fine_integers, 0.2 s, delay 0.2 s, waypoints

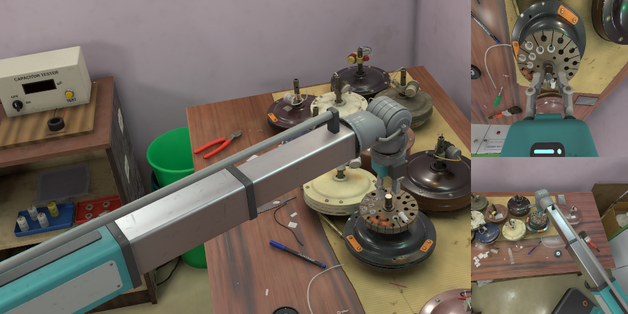R 365 850 941, -2 8 -100, 50 86 6, 24. Camera 820 -99 1811, -55 60 -58, 79 60 -13
36534,85041,94128,-8013,-29957,-1193,2385

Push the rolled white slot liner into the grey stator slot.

36537,85040,92528,-8014,-29957,-1194,2386
